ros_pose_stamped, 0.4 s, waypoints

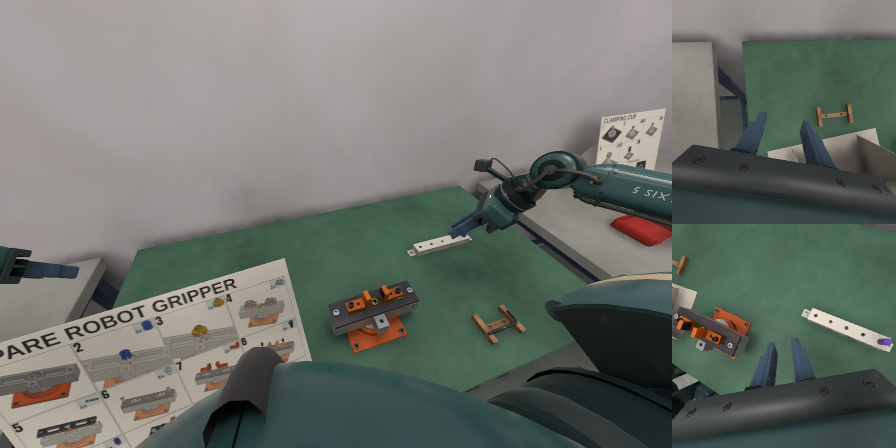R 392 -415 1048, 33 34 -88, 60 -79 -9, 21. L 467 376 1104, 47 -15 -87, -30 -95 1, 48. Base. Head -17 43. Camera 109 -24 1425, 70 -22 -68, -29 -96 0
right_pose: {position: {x: 0.3924, y: -0.4152, z: 1.0479}, orientation: {x: -0.922, y: -0.299, z: -0.216, w: 0.116}}
right_gripper: {position: 0.0207}
left_pose: {position: {x: 0.4669, y: 0.3759, z: 1.1038}, orientation: {x: 0.956, y: -0.144, z: 0.251, w: 0.042}}
left_gripper: {position: 0.0476}
base: {forward: 0.0000, left: 0.0000, turn_left: 0.000}
head: {pan: -0.299, tilt: 0.749}

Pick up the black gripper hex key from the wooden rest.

right_pose: {position: {x: 0.3099, y: -0.5092, z: 1.0198}, orientation: {x: -0.969, y: 0.083, z: -0.147, w: 0.180}}
left_pose: {position: {x: 0.4668, y: 0.3757, z: 1.1040}, orientation: {x: 0.956, y: -0.144, z: 0.251, w: 0.042}}
base: {forward: 0.0000, left: -0.0002, turn_left: 0.000}
